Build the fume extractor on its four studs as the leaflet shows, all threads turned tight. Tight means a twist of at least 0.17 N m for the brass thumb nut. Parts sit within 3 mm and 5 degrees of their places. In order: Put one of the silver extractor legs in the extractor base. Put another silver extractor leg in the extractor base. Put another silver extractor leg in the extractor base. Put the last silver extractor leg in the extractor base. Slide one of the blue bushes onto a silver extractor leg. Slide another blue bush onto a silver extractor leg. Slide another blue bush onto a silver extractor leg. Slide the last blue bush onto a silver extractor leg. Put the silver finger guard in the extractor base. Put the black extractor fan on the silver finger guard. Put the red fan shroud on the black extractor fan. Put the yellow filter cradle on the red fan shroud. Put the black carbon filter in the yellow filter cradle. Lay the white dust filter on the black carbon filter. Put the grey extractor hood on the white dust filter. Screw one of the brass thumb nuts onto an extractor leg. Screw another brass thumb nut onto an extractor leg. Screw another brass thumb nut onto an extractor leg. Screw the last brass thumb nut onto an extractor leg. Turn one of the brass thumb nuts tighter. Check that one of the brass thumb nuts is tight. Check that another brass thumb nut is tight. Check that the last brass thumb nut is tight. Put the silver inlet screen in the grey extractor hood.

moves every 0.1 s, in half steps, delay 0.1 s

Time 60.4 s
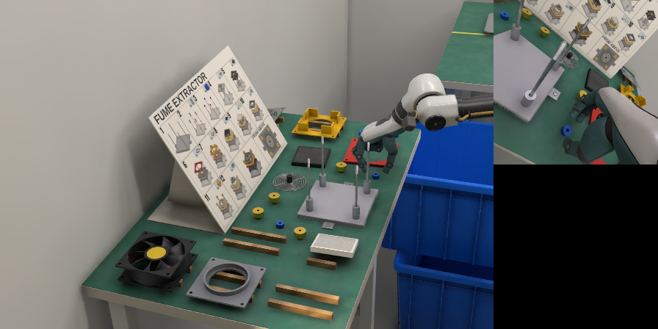C530 R565715610500600500407500537032t515523624i523571626m506570625r490540566l478539559e665657582

R498498498
hold
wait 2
R502504498500500502500
R503510495
R503514495
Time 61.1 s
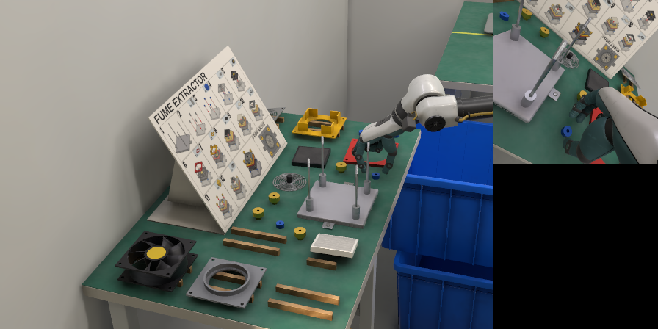C530 R565716610500600500407500537032t515523624i523571626m506570625r490540566l478539559e665658582

R500514498
R500510498
R500504498
R500500498
hold
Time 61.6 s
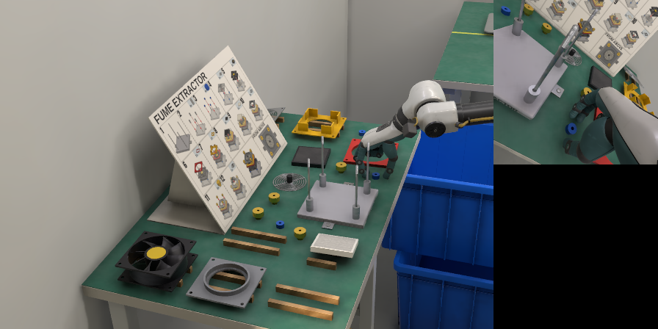C530 R565719610500600500407500537032t514523624i523570626m506570625r490540566l478539559e665659580

Rt501505500i500494500m500496500
hold
Rm500496500
Rt500504500i500494499m500495500
Ri500494499
Rt500504500m500495500
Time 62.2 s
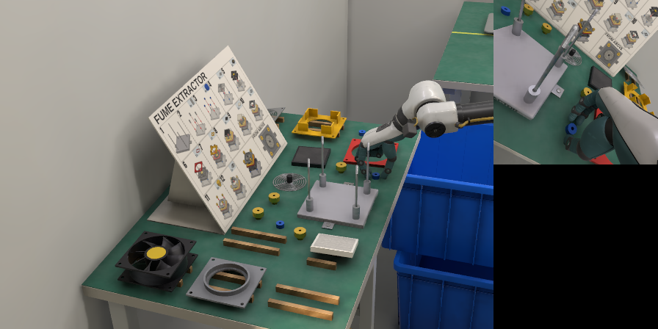C530 R565719610500600500407500537019t515529624i524562625m506564625r490540566l478539559e664659580

Rt500504500i500496500m500495500
Rt500504500i500497500m500495500
Rt500505500i500497500m500495500
Rt500501500i500496500m500495500
Ri500498501m500501500
